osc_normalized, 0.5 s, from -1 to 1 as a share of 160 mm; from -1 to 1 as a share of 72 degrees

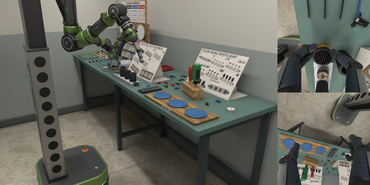R 279 -478 1129, 4 13 -99, -46 88 10, 126, tips 0 -75 146, 12 74 147, -12 74 147. L 554 373 853, -2 0 -100, 100 -6 -2, 35, tips 0 26 145, 12 -26 147, -12 -26 147. Base. Camera -284 -1582 1380, 46 82 -34, 87 -49 -2

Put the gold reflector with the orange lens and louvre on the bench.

[0.000, 0.000, 0.000, 0.000, 0.000, 0.000, -1.00, 0.000, 0.000, 0.000, 0.000, 0.000, 0.000, 0.000, 0.000, 0.000, -0.001, 0.000, -0.153, 0.000, -0.004, 0.005, 0.68, 0.000, 0.000, 0.000, 0.000, 0.000, 0.000, 0.000, 0.000, 0.000, 0.000, 0.000, 0.000]
